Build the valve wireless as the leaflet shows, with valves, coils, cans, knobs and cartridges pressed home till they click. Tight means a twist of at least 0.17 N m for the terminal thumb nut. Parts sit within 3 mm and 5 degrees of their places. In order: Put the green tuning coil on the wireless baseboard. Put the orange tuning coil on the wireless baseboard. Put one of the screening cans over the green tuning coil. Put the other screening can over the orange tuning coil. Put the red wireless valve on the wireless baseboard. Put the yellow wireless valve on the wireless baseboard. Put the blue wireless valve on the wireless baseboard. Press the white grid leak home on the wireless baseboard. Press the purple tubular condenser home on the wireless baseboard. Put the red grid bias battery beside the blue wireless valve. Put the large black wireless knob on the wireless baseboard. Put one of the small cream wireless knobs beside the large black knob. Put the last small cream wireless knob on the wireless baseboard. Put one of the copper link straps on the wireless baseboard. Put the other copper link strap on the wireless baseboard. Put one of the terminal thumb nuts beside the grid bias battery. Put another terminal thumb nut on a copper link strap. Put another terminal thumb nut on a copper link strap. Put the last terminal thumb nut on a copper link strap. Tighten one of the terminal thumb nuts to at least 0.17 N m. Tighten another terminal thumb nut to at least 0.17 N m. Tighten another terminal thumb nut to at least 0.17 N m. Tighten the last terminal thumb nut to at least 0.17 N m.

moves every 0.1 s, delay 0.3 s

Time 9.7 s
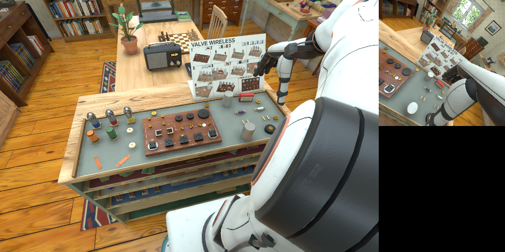C551 R570600380500600500476500597136t521485675i530648677m506649678r482650673l460647646e526531263

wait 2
Ri501500500m501500500r500485502l500497502
Ri503500500m502500500r501441491l502469509
Ri503500500m503500500r502417458l509424494
Rr503431425l510415454
Rr502470436l506447436
Rl501487452
R500500500r501500492l500501482
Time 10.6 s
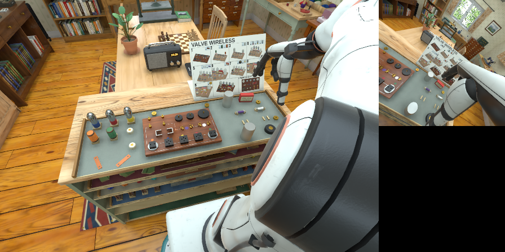C551 R570600380500600500476500597136t521485675i533648677m508649678r483587660l464607654e526531263

Ri501498501r501500497l501502492
R495497502t500506501i501491501m500494500
R488494504t500511502i500486501m500488500
R476489508t500512501i500489500m500488500
R465485511t500512500i500490499m500488500
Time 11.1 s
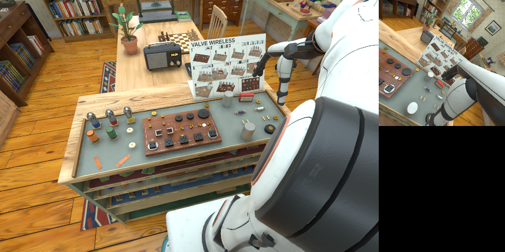C551 R570600380500600500476500597136t521484675i533648677m509649678r486557595l469555588e526531263

R457483512t500510500i500489500m500488500
R453483512t500511500i500488500m500488500
R451485510t500511500i500487500m500488500
R450486508t500510500i500488500m500488500
R450487505t500510500i500488500m500488500
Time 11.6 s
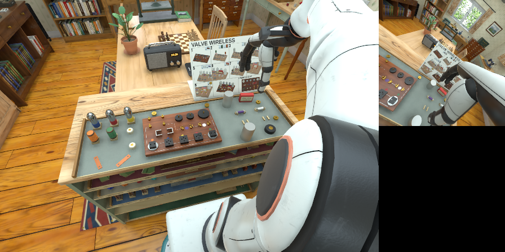C551 R552593386500600499476501597102t521503677i533626678m509629678r486557594l470556585e527532259

R450489502501500501500t500510500i500488500m500488500
R448491500t500510500i500488500m500488500
R449492498t500510500i500495500m500488500
R450494496t500510500i500496500m500495500
R452496494t500499500i500499500
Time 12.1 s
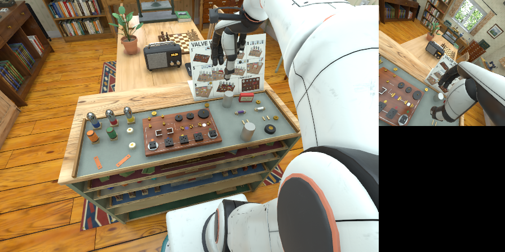C551 R524586388501600499476501597066t521520677i534606678m509609678r486557594l470556585e530532255

R460497493500500501500t500509498i500492499m500495498r500501498l500500498
R471498494t500503500i500499500m500498500r499500500l500500499
R484500496t500505500
Rt500505500i500499500m500498500r499500500
R501500499500500501500t501516496i499492498m500492497r500501496l501501497
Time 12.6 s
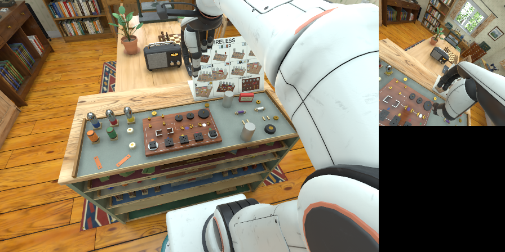C551 R499584386501600500477500597045t522531676i534597678m509599677r486557593l470556584e535532254

Rt499500500i500501500m500501500r500500501l501500501
Rt499495501
Rr500500502 B495501500
Rt500497501 B482504500
B467508501
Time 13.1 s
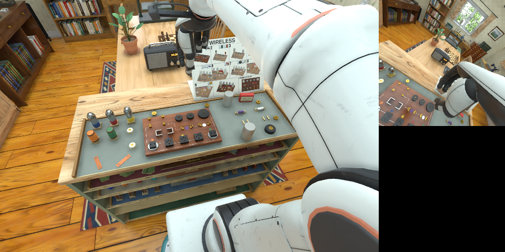C551 R497584385500600500477500597035t521539675i533596677m509596677r486557593l470556584e536532254

B458510501
B459509501
B470507501
B486503501
hold
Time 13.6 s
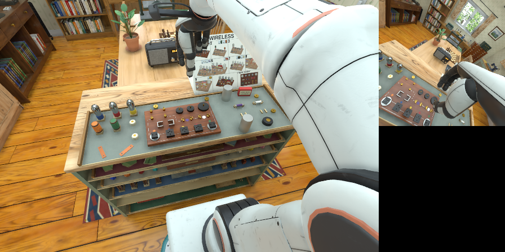C551 R497584385500600500477500597044t521534677i534599678m509599678r486557594l470556585e536532257

hold
hold
hold
R497495499500499500500
R491493500500497500500
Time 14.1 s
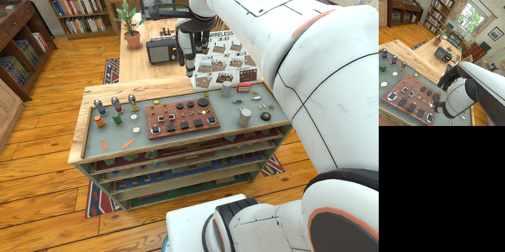C551 R497584385500600500477500597044t521534677i534599678m509599678r486557594l470556585e536532254

R480501501500495500500
R470512502500493500500
R464522502500492500500
R460528503500491501500
R459530502500490501500
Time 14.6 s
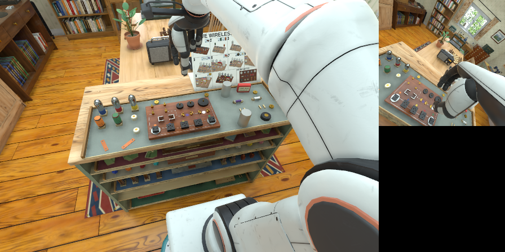C551 R490584385501600500471500596044t521534677i534599678m509599678r486557594l470556585e536532256

R459530502501490501500
R459530502501491502500
R459530502500491502500
R460530502500490502500
R459530502501490502500
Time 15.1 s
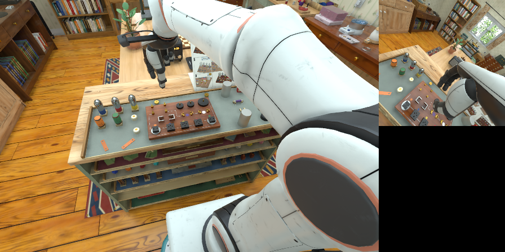C551 R468599386502600500455501589044t521534677i534599678m509599678r486557594l470556585e534531265

R460529502501490502500
R459529502501490502500
R459530503501491502500
R459529502500491502500
R460529502500490502500
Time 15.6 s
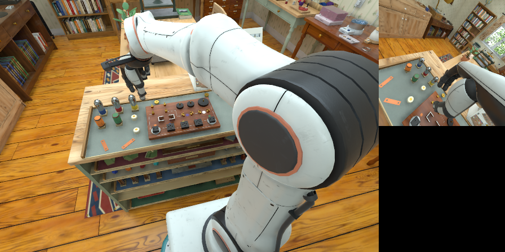C551 R445616387501600499439501579044t521534677i534599678m509599678r486557594l470556585e526531278

R461529502501491502500
R461529502501491502500
R465528502501491502500
R476524501501493502500
R487519501501496502500
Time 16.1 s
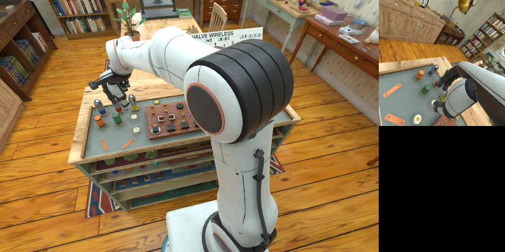C551 R423633388502600499425502567044t521534677i534599678m509599678r486557594l470556585e514536292

R496510500500498502500
R500504500
R501501500
R501501499
hold
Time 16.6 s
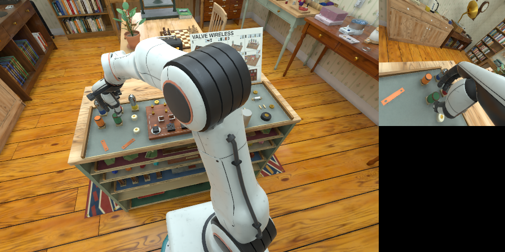C551 R413644389501600500419501559044t521534677i534599678m509600678r486557594l470556585e506540300

hold
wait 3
R502498499
hold
hold
hold
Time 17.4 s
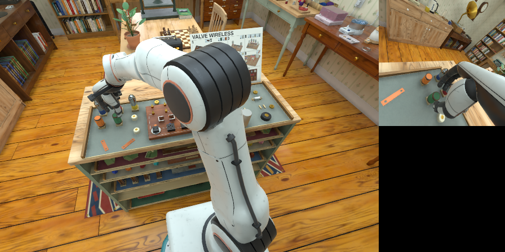C551 R413644389500600500419500559044t521534677i534599678m509600678r486557594l470556585e506541301

R501503500
R501508500
R501514500
R501516499
R502515499
R502510499
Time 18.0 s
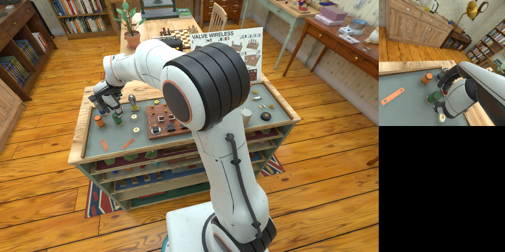C551 R413646389500600500419500559044t521534677i534599678m509600678r486557594l470556585e506541301

R501505499
hold
hold
Rt500504500i500498500m500498500
Rt500510500i500492500m500492500
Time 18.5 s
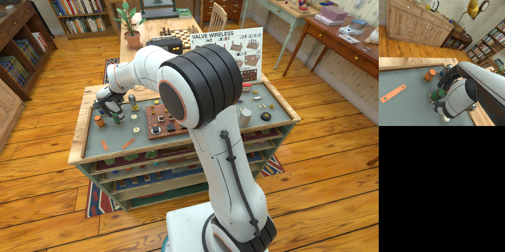C551 R413653389500600500419500559044t521534677i534599678m509600678r486557594l470556585e504542303

Rt500513500i500488500m500488500
Rt500507500i500488500m500488500
Rt500505500i500495500m500495500
Rt501508498i499497499m500498499l500500499
Rt503523493i498491497m500493496r500501496l500500497
Rt504533488i498485495m499487494r500500496l501500496
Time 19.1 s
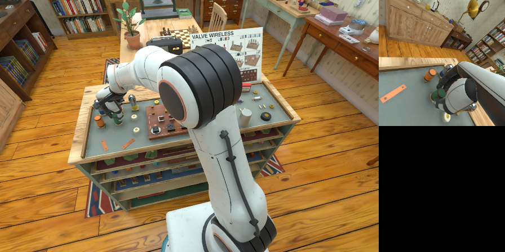C551 R413653389500600500419500559024t521543677i534589679m509589678r486557594l470556585e504542303

R501497500t503529490r500500496l501501496
R502490500i497484495r500500496l501501496
R504481499t503526491i497484495m500487495r500501496l501501496
R515477499m500488495r500501496
R528478499t503525491i498485495m500489495r500501496l500501497
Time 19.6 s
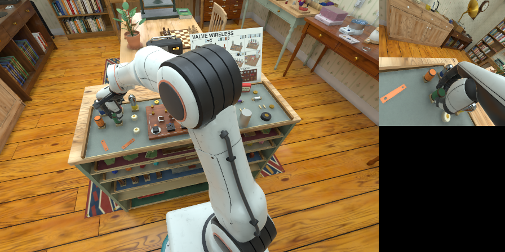C551 R413653389500600500419500559020t521547676i535589679m508588678r486557590l470556581e504542303

R541483500t503524492m500489496r500501496l500501497
R550489499r500501496l500501497
R554493499l500501497
R555494499i497486496r499502498
R555495499
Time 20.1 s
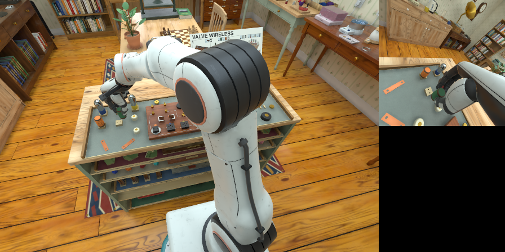C551 R424643389500600500419499559020t521546676i535589678m508587677r486558583l470558575e512538297

R555495499t502523493m500490496r499502499l500501499
R555495499t502522493
R555495499r500501499
R555495499t502521493i497487496
R554495499m500491496
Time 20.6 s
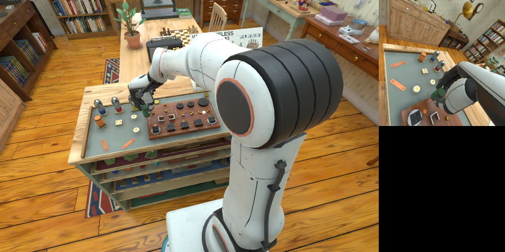C551 R453640389499600501420499559020t521546677i534589679m509587678r486560580l469559572e524533288

R555495499
R555495499
R555495500
R554495500
R554496499t503522493m499490496
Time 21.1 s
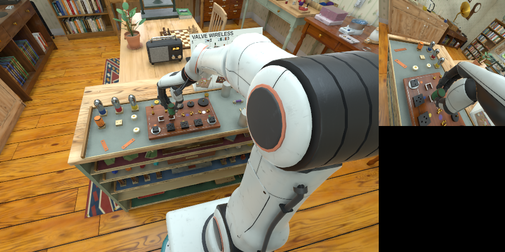C551 R482637389498600501420498559021t521546677i534589679m509587678r486561579l469560572e530531280

R554498499
R552502499
R546508500
R531514500
R516517500
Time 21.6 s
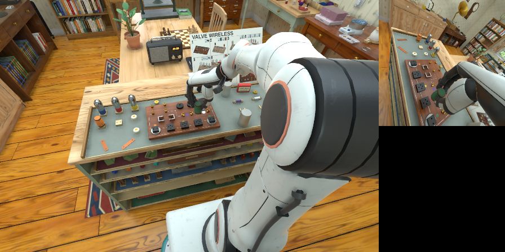C551 R511634390498600501420498559021t521546677i534589679m508587678r486561579l469560572e532531278

R505513499
R501505500
R501501500
R501501499
R500501499
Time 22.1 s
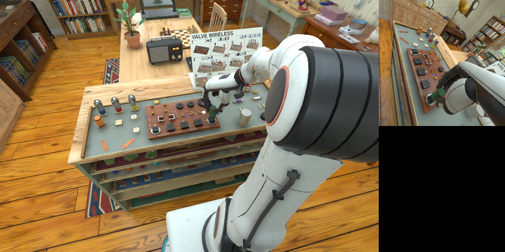C551 R526641390499600500419499559021t521546677i534589679m508587678r486561579l469560572e535532283

hold
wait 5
R499500499t502522493i498486495
hold
hold
hold
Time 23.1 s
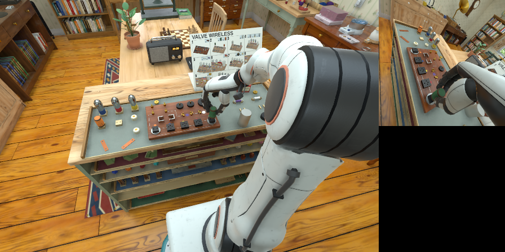C551 R526642390500600500419500559021t521546677i534589679m508587678r486561579l469560572e535532284

R501500500501501502500t503524493i497485496m500490496
R502501500501501503500
R502502499
R500503499500500501500
R500503499t503521493i498487495m500491496
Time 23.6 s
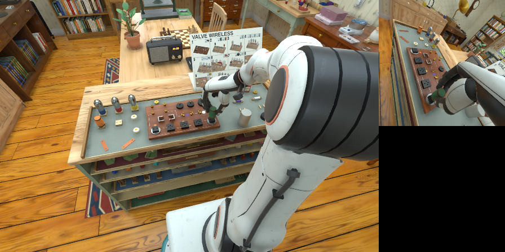C551 R526642390499600500420499560020t521546677i534589678m508587678r486561579l469560572e535532284

R500504499t503520494
R500504499t502519494i498488496m500492497
R500503500t502520494
R500502500t503522493i497487496m500491497
hold
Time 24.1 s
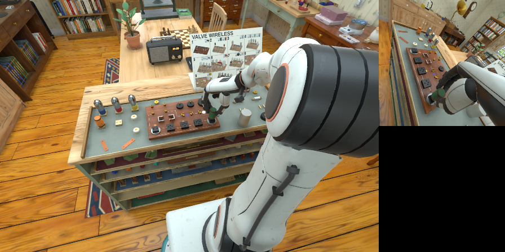C551 R526644390497600501420497560021t521545677i534588678m508587677r486561579l469560572e535532285

hold
hold
R500502499
R500505499
R500507499
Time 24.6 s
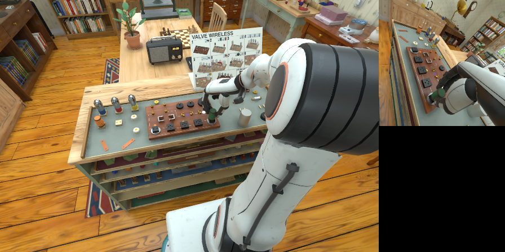C551 R526645390497600500420497560021t521546677i534589678m509587678r486561579l469560572e536532286

R500509499
R500512499t503522493m500491496
R500514499t503525492i498487496m500490496
Rt503527491i498486496m500489496
Rt504531489i498484495m499487495
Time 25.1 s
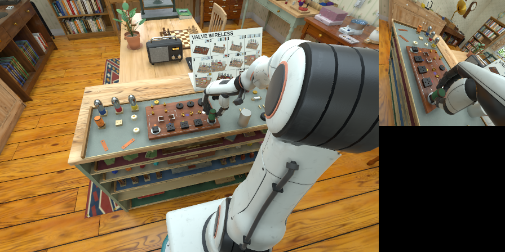C551 R526646390497600501420497560021t521545676i534588678m509587677r486561579l469560572e536533287

R500508499t504532489i497484495
R500504499
R499500499
R499498499t504531489
R500498499
Rt504529490i498485495m500488495
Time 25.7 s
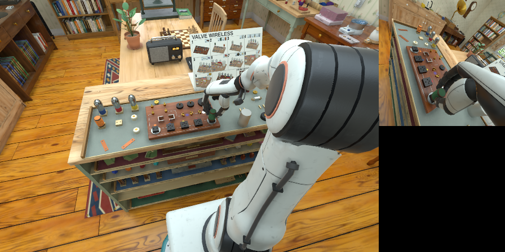C551 R526646390497600501420497560020t521546676i534588678m508587677r486561579l469560572e536532286

Rt504528491
Rt503527491i497486495
Rt502520494i498489497m500491497
Rt501507498i499496499m500497499
Rt500499500i501500500m500501500
Rt500499500i500501500
Rt500499500i500502500m500502500
Rt500498500i500502500m500502500
Rt500495500i500505500m500505500r500499502l500499502
Rt501495500i499503500m500505500l501496504
R500499500t501497500m501503500r500497508l500498506
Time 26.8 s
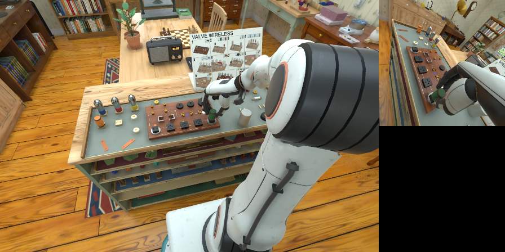C551 R526646390497600501420497560026t520543677i535591679m508589678r486561579l469560572e536532286

Rr500498506l502497505
R500498499l501499507
R500491499r500500503l501499506
R499483499r500500503l500501504
R494477499r500500503l501500502
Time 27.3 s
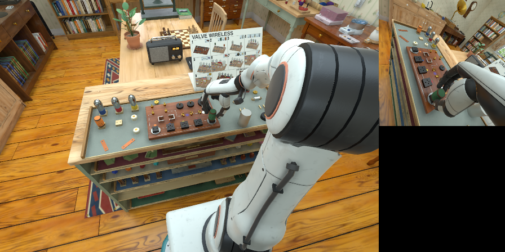C551 R526645390497600500420497560034t521538677i534594679m509594678r486558587l469556579e536532286

R486476499t500498500i500502500m500502500r500500503l501500501
R472483499t500496500i500505500m500505500r500500503
R458491498t500496500l500500501
R450498498r500499502
R448500498
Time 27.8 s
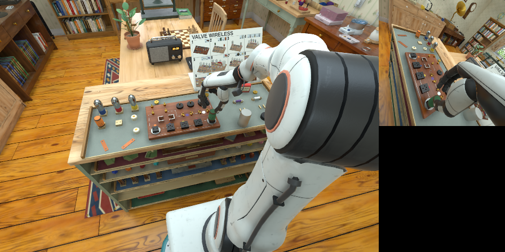C551 R521636390497600501420497560037t521537677i534595679m509595678r486558592l470555584e534532281

R448502498
R447502497
R447502497501500500500
R448502498
R447502498
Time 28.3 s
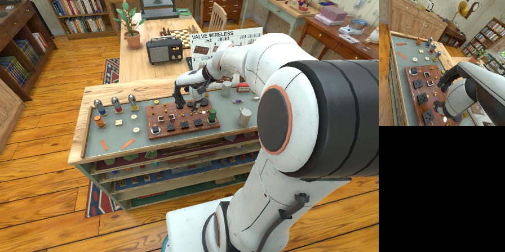C551 R494635389498600500420498560043t521534677i534599679m509599678r486557594l469555585e531531278

R448502498
R448501498
R447502497
R447502498501499501500
R448502498
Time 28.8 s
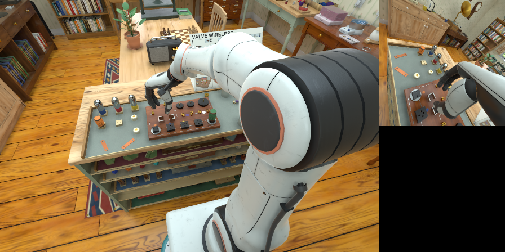C551 R465636387499600500420499560043t521534677i534599679m509599678r486557594l469555585e528532281

R448501498500500501500
R448501498
R448502498501500501500
R448502498
R448501498
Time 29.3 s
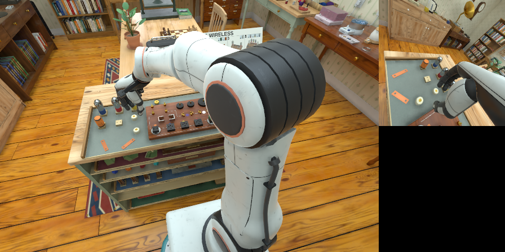C551 R436638386500600499420500560043t521534677i534599679m509599678r486557594l469555585e520534289

R448501498
R450502498
R454504498501500501500
R466508498
R479511499
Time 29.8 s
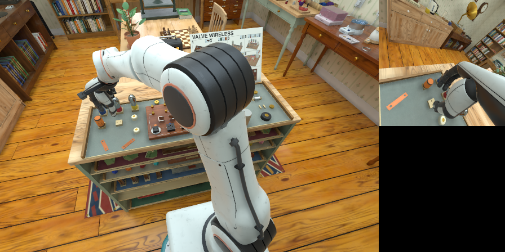C551 R407639385500600499420501559043t521534677i534599679m509599678r486557594l469555585e506539298

R492509500
R499504500
R501501499
hold
R501500500
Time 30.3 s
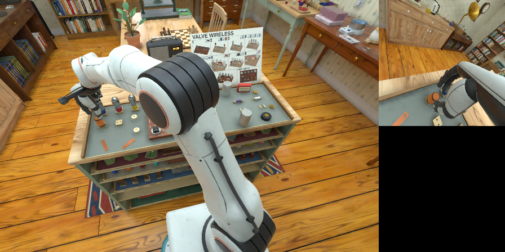C551 R393644384500600500420500559043t521534677i534599679m509599678r486557594l469555585e496545303

hold
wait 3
R502498499
hold
R502498499
hold
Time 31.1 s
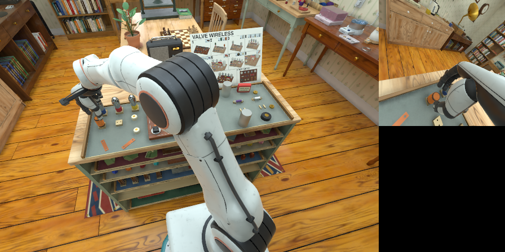C551 R393644384500600500420500560043t521534677i534599679m509599678r486557594l469555585e496545303

hold
R502504499
R502509499
R501514499
R501516499
R501515499
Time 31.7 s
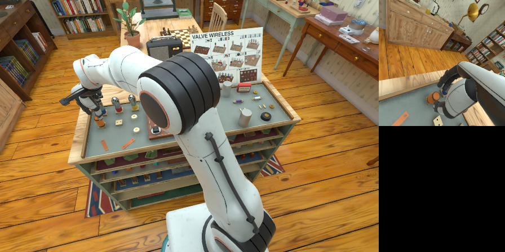C551 R394645384500600500420499559043t521534677i534599679m509599678r486557594l469555585e497545303

R501511499
R501505499
hold
hold
Rt500504500i500495500m500497500
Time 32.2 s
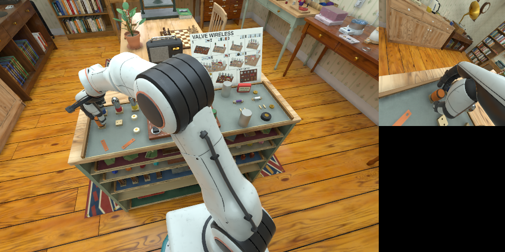C551 R394653384500600500420500559043t521534677i534599679m509599678r486557594l469555585e495547304

Rt500509500i500490500m500491500
Rt500513500i500486499m500488500
Ri500493499m500489500
Rt501500500m500495500
Rt501507497i499495498m500498498r500500499l501500499
Rt502521493i498489497m499493496r500500496l501501496
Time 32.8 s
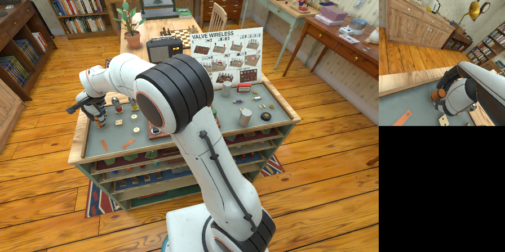C551 R394653384500600500420500560026t521542677i534590679m509591678r486557594l469555585e495547305

Rt502525492i498488497m499491496
R502497499t503527491i497486495m499489495r500500496l501501496
R502489499t503527491i497485495m500488495r500500496l501501496
R504481499t503527491i497484495r500500496
R515477498t503529490i497483495m499487495r500501496l500501497
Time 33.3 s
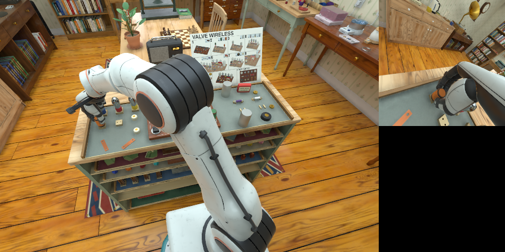C551 R394653384500600500420500560021t521545676i534588678m509588678r486557591l470556582e495547305

R528478495t504530490r500501496l500501497
R541483493r500501496l500501497
R550489492t504532489i497482494m500486494r499501496l500501497
R555493492t504532488l500501497
R555494491499500499500t504530489m500487494r499502498
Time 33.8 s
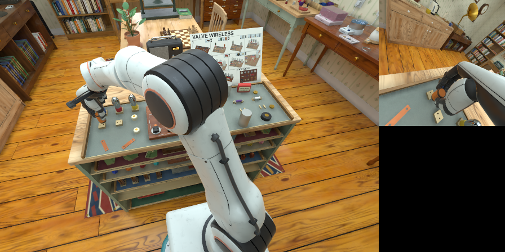C551 R400645383499600501420499560021t521545676i534588678m508587677r486558584l470558576e501542300

R554495491t503529490i498483494
R554495491t503528490m500488494r500502499
R555494491t503527491i497484495m500488495r500502499
R555494491499501499500i497485495
R552496492t503526491m499489495
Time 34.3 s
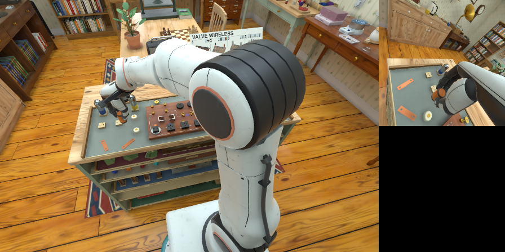C551 R428640379499600501420498560020t521545676i534588678m508587677r486559580l469559573e517534289

R547499493
R533506495t503525492
R518511497
R508510499
R503505500
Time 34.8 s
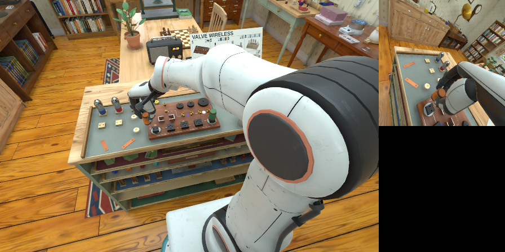C551 R455638375498600501420498561020t521545676i534588678m509587677r486561579l469559572e529531275

hold
R501500499500500499500
R501500499
R501500500
R501500500
